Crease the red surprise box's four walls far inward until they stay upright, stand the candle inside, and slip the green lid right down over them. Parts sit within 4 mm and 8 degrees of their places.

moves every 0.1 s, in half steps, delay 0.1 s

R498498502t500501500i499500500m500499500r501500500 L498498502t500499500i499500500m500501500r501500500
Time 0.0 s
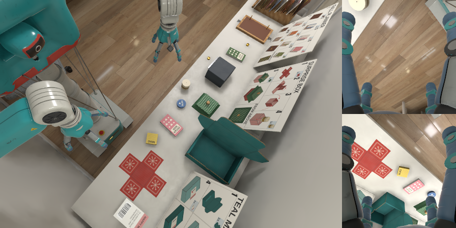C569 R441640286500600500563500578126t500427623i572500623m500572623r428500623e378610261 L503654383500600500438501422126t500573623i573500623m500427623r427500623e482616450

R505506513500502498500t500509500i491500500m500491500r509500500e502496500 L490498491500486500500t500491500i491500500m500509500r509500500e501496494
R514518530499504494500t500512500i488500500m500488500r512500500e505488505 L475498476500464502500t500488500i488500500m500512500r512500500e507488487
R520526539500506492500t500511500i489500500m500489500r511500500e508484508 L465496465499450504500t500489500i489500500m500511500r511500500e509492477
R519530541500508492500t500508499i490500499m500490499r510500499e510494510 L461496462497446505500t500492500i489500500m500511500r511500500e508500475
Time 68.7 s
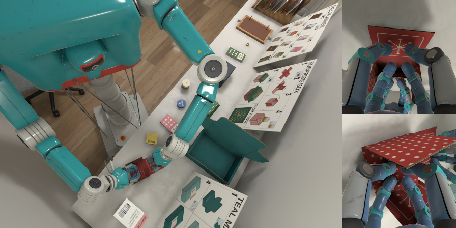C569 R472707257558576529579458455015t500486623i513500623m500514623r486500623e387664290 L495707269462590479592534482018t500517625i519500625m500486623r486500623e540624338

L512498509515470497500i496500498
L510498509515470497500
L511498507515470497500e494480488
L511498507515470497500
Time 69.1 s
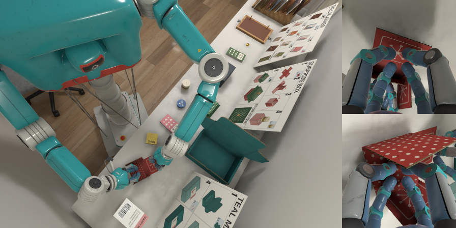C569 R472707257558576529579458455015t500486623i513500623m500514623r486500623e387664290 L497707270468593481594533505015t500515624i515500623m500486623r486500623e540621337

L511498507513470497500
L511498507513470497500
L511500507515470497500
L509504506515472497500
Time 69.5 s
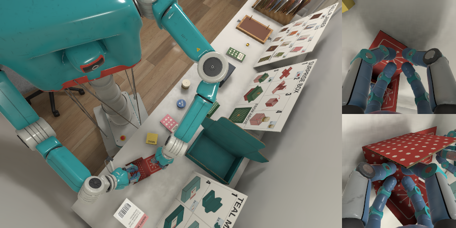C569 R472707257558576529579458455015t500486623i513500623m500514623r486500623e387664290 L500708271474595485591530530015t500515624i515500623m500486623r486500623e539617335

L507514506511480498500
L503520503506488499500
L502514502502494498500
hold
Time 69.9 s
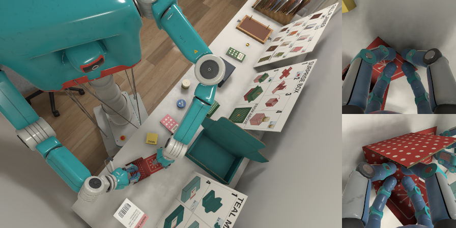C569 R472707257558576529579458455015t500486623i513500623m500514623r486500623e387664290 L501711272477597488586526544014t500513623i515500623m500486623r486500623e537618333

hold
R503512503 L494500501
R509526506 L488498499t500502501
R507518506 L480498496t500502501
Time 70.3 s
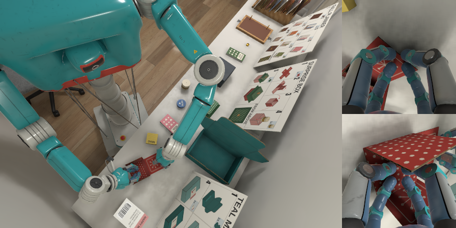C569 R473709258558576529579458455014t500487622i513500623m500514623r487500622e388664290 L500711272477597488586526544014t500513623i515500623m500486623r486500623e536618333

L479498493t500502501
L487498493
R501508504500500502500t500497502
Rt500496502r497500502
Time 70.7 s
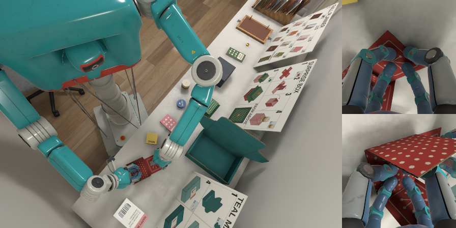C569 R473710258558576529579458455013t500488622i513500623m500514623r488500622e388664290 L498710271478597489586525544018t500517624i515500623m500486623r486500623e534618331

Rr496500502 Lt500497499
Rt500495503 L496502499497500503500
Rt500494503 L500498500492500517500t500496499
Rr495500503 L503492503485500529500t500495498
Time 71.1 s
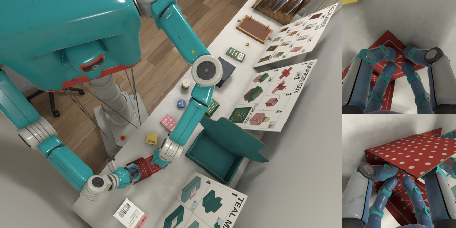C569 R473710258557577529579458455013t500488622i513500623m500514623r488500622e388664290 L498710271476596487586527544018t500518624i515500623m500486623r486500623e535618331

Rt500493504r494500503 L503482503481500537500
L500470502481502537500t500494498
Rt500492504 L494462499481502537500t500493497
Rr493500503 L487458495482500535500t500492497
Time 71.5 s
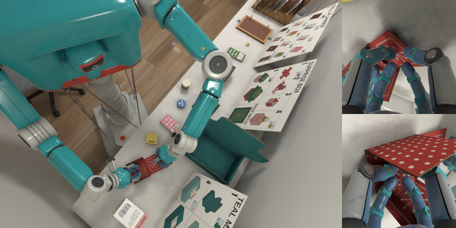C569 R473709258557577529579458455013t500488622i513500623m500514623r488500622e388664290 L499706272453585476576552539018t500518625i515500623m500486623r486500623e544624342

Rt500491504 L476458488485500529500
Rt500490504r492500503 L465462484489500520500t500492497
L452472477t500495498
Rt500489504 L446480475500502498500t500501501
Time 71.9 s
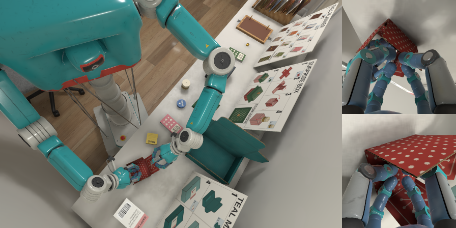C569 R473709258557577529579458455013t500488622i513500623m500514623r488500623e388664290 L494697269440573468565568534008t500507620i515500623m500486623r486500623e548628348

Rr491500504 L450484476507502487500t500504503
Rt500489504 L457490480510500482500t500506504
Rt500488504r491500503 L465498482507500485500t500508504
L473506486504500491500t500508504
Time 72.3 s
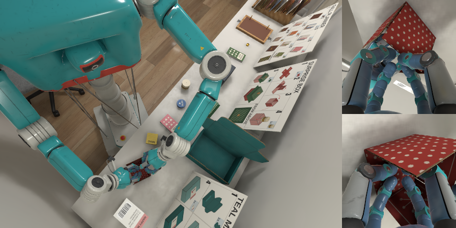C569 R473709258558577529579458455013t500488623i513500623m500514623r487500623e388664290 L484694264446580472571560537008t500508621i514500623m500486623r486500623e542622339

Rt500488504r490500503 L485506493501500494500t500509504
Lt500511504
Lt500512505
R499510504t500487505r490500504 L504504501t500513505
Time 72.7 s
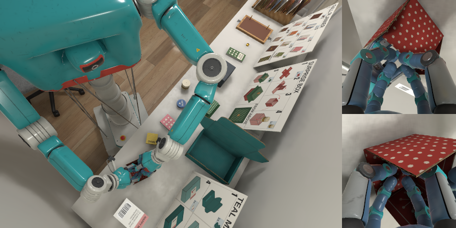C569 R473709258558577529579457455014t500487622i513500623m500514623r487500623e388664290 L481695262449582473573558537009t500509621i514500623m500486623r486500623e538620334

Lt500513505
R499508504500500500500r490500504 Lt500514506
R496494501503500497500 Lt500515506
R490480498506502493500t500487504 L504506499t500516506
R476472490503502497500 L504508499t500517506
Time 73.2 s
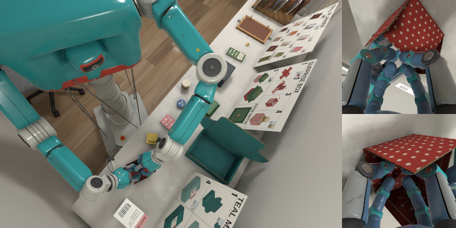C569 R473708258559575529578456455021t500480626i513500623m500514623r481500625e387664290 L481694262449582473573558537010t500510621i514500623m500486623r486500623e538620334

R461468483499500504500t500498500r504500498 L502508498t500517506
R452468477496500507500t500508498r507500497 L500508502503500497500t500517506
R450476476497500505500t500511497r508500497 L496504501
R467504484500500498500 L490508498501500496500t500511504
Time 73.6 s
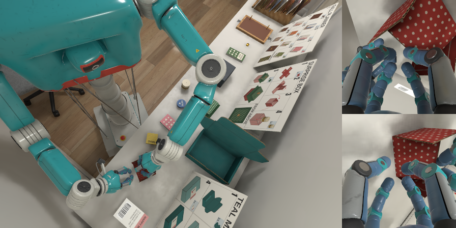C569 R464702253558577528578458454022t500478626i513500623m500514623r482500624e381665288 L481695262450583474573556538018t500517624i514500623m500486623r486500623e537620333

R489532495505500489500t500505498 L486510497501500496500t500509503
R502540500507500487500 L485514494500500500500
R505534503504500491500 L485516494498500508500t500508503
R505520503 L482518496494502515500
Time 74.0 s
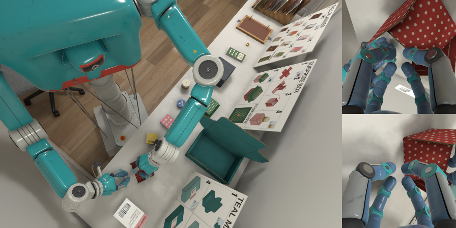C569 R462708252562572531576454453016t500485623i513500623m500514623r486500623e379667289 L479695260451583474574556538016t500516623i514500623m500486623r486500623e535619332

R502506500500500498500 L482518498490502518500
L482520498486506515500
L486520499484514509500
L488518499482520500500t500515507
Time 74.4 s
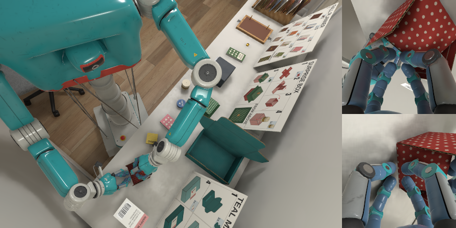C569 R462710253564571531575453453015t500485623i513500623m500514623r486500623e379667289 L476697259440574469569567528010t500509620i514500623m500486623r486500623e535628335

L490518500479526493500t500518507
L492516500478528489500t500520508
L495516503478528487500t500521508
L498520502478528487500t500522508
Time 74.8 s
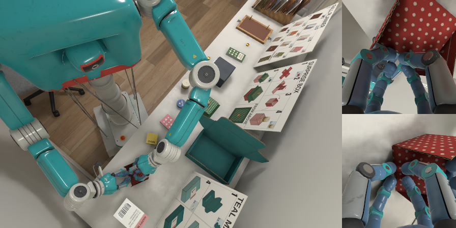C569 R462710253564571531575453453015t500485623i513500623m500514623r486500623e379667289 L474697258439573468575565507009t500509620i514500623m500486623r486500623e534630335

L500524502478530489500t500522508
L503528503476530486500t500522508
L507534504478528487500
L511546505482524490500t500521508
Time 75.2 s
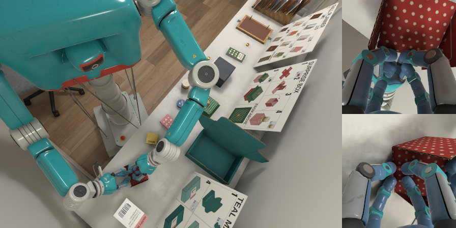C569 R462710253564571531575453453015t500485623i513500623m500514623r486500623e379667289 L475699259440573469580556477022t500522626i509500620m500486623r486500623e534633336

L505538503487518493500t500506502i506500503
L502552502496510491500t500502501
L494564499504504491500t500501501i503500502
R503502497502500500500 L492564500t500497500i502500501m500503499r503500499
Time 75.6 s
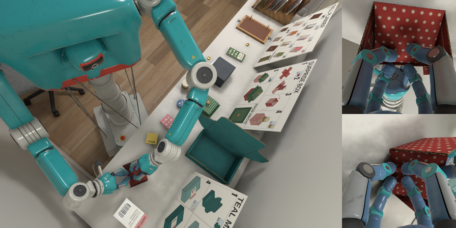C569 R462709253564571530575453453015t500485623i513500623m500514623r486500623e379667289 L475700259440573467580550466025t500522625i512500621m500483624r482500623e534635337

R502504492 L502504492502500500500t500490496i497500499m500509496r509500497
Lt500486494i492500496m500514493r514500494
Lt500486494i491500496m500515493r515500494
R499496504498500500500 Lt500493496
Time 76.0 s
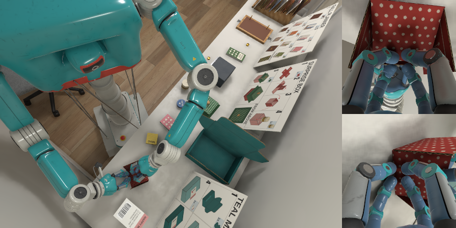C569 R462710252563571531575454453014t500486623i513500623m500513623r487500623e379667289 L475700257441573467580550466010t500512621i507500619m500488622r486500621e534634336

Lm500510495r510500496
R498500498497500503500t500505500i496500500m500495500r504500500 Lt500499500i499500500m500507497r507500498
R498500491491500512500 Lt500500501i500500501m500506497r506500498
R494500488485500521500t500505500i496500500m500495500r505500500 L503504505m500505497
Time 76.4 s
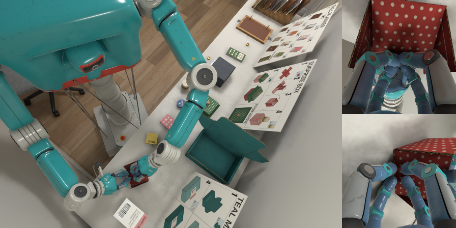C569 R462710252562573530576454454011t500488623i512500623m500513623r488500623e379667289 L475700257440573467580550466006t500509620i505500619m500489622r487500621e533634336

R494500488483500523500t500504498i495500498m500494497r505500498 L507500504t500501500i502500501m500504498r504500498
R496500489485500519500t500501500i500500501m500499500r501500500 L512494503502502500500t500503501i504500502m500502499r502500500
Rt500504498i495500497m500494497r505500497 L516490500504510499500t500503501i505500502m500501500r501500500
Rt500508495i488500493m500488493r512500493 L515488499506514499500t500504502i508500504m500496502r498500502
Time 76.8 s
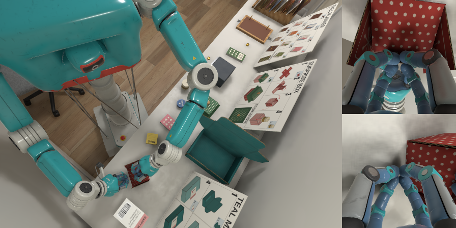C569 R461711249550584521582461458003t500492623i509500623m500509623r491500623e380665287 L477699257440574469579550466008t500511621i508500620m500490622r488500621e534634336

Rt500511494i484500490m500483490r517500490 L506488499i508500504m500495502
Rt500503498i495500497m500494497r506500497 L502494500i505500502m500496501
Rt500501500i498500499m500498499r502500499 Li501500500
hold
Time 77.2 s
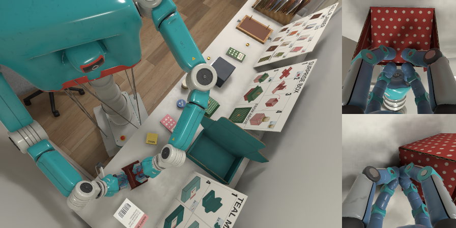C569 R461711249550584521582461458000t500493622i508500621m500506622r493500622e380665287 L478698257439574474578551463015t500514623i515500624m500486623r486500623e533634335

Rt500501499
Rt500499501i502500501m500501501r499500501
Rt500501499i499500499m500498499r502500499
R500498502t500502499i497500499m500496498r504500498
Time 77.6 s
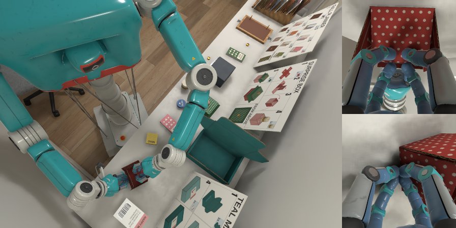C569 R461711249550584521582461458002t500492622i509500622m500508623r491500623e380665287 L478698257439574474578551463016t500514623i514500623m500485623r486500623e533634335

R499498504t500504498i495500497m500494497r506500497
Rt500502499i496500499m500496498r504500498
Rt500502499
Ri497500499
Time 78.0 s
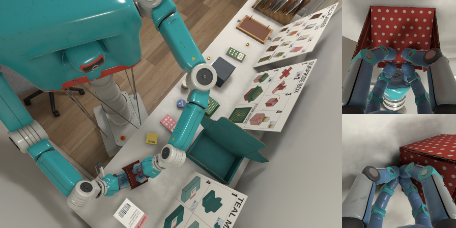C569 R461711249550584521582461458001t500493622i508500622m500507622r492500622e380665287 L478698257439574474578551463016t500514623i514500623m500485623r486500623e533634335

hold
hold
L496502499498502500500
L491508496494502501500
L489512495
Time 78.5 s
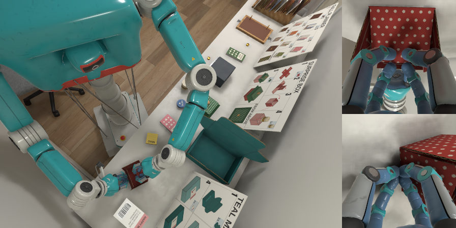C569 R461711249550584521582461458001t500493622i508500622m500507622r492500622e380665287 L478699256438574473577550462016t500514623i514500623m500485623r486500623e532634335

L490512498
L490514498
L490516500m500501500
R498498502 L492518500
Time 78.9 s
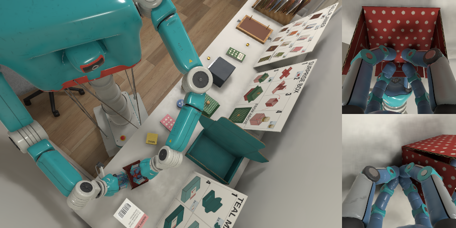C569 R461711249550584521582461458001t500493622i508500622m500507622r492500622e380665287 L476703255438574472577550461016t500514623i514500623m500485623r485500624e529637334

R494498499 L492518498
L492518498
L490518498500500498500
L490518498501500496500
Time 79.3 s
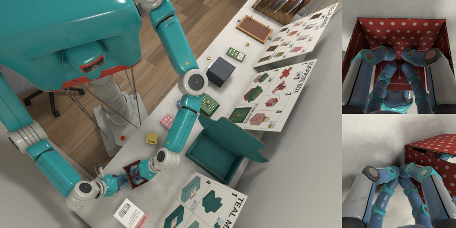C569 R460711249550584521582461458001t500493622i508500622m500507622r492500622e380665287 L474707255438574472577550461015t500514623i514500623m500486623r485500623e526639334

L494518499501500494500
L496512499t500501501
hold
Lt500504503
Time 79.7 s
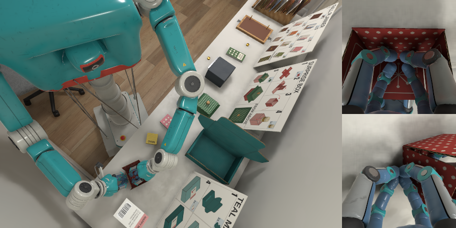C569 R460711249550584521582461458001t500493622i508500622m500507622r492500622e380665287 L474709254440575473579548461011t500510621i512500622m500486623r485500623e523640332

Lt500505503i503500502
Lt500507504i504500502
hold
L497488505503502495500t500508504i505500502
R498496500 L497462505507502487500t500509504
R491472494500496500500t500503499i496500498m500495498r505500498 L511442505509500479500t500507502i502500501
R481436485500492500500t500502499i497500498m500497498r503500498 L526434512512500474500t500500499i499500500
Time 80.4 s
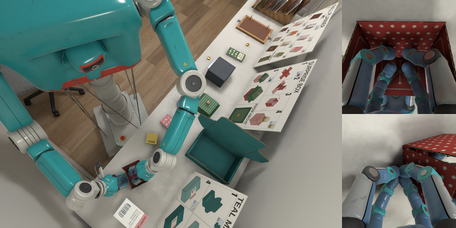C569 R460711249550584521582461458001t500493622i508500622m500507622r492500622e380665287 L473706254444579475580546462017t500517625i516500624m500486623r485500623e525636331

R475426484498492502500t500499501i500500501m500501501r500500501 L535436518513500470500t500496498
R476438488497496503500 L539440519513500468500i498500499
R476446490499500504500 L530458513511500478500
R476448490499500504500 L513480507504500491500
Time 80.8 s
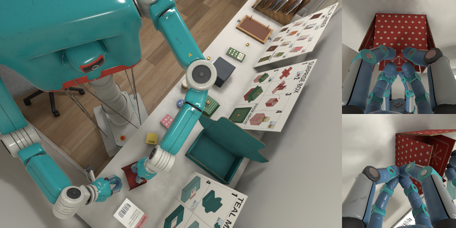C569 R455698246548585522584462463003t500492623i509500623m500508623r491500623e377662283 L481693258462591483589530466016t500515624i515500624m500486623r485500623e529618328

R483464494
R492484498500500502500 L500496500500500500500
hold
L498498502
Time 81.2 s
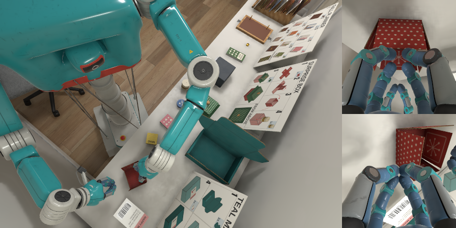C569 R452691244547586522585463462004t500491623i509500624m500509624r491500624e374660280 L483691258466593485590528466015t500515623i514500623m500486623r485500623e529616327

hold
hold
R487494511500506500500 L494496501505488495500
R475492519500512500500 L488496497509476490500
R468492522500514500500 L485496494511472488500
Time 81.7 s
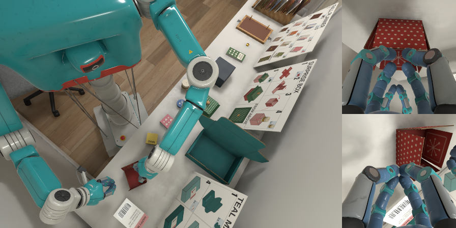C569 R450690245547586520584464460004t500491623i509500624m500509624r491500624e371663282 L482691258469594485593526473015t500515623i514500623m500486623r485500623e527614326

R470494522500514500500 L485496494510472490500
R472494522500514500500 L489496495510470490500
R470492522500514500500 L489496495511470488500
R470492522500514500500 L485496494511472488500
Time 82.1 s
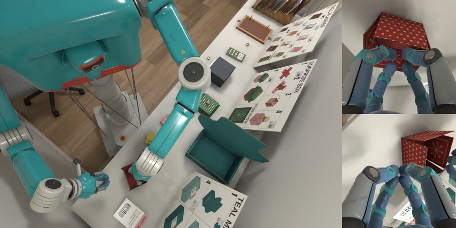C569 R444690249549586516580463452004t500491623i509500624m500509624r491500624e366667286 L479691257478597487598521493015t500515623i514500623m500486623r485500623e522612322

R470494522500514500500 L485494494511472488500
R470494522500514500500 L487496495511470488500
R470494522500514500500 L487496495509470490500
R470492522500514500500 L487498495509472490500
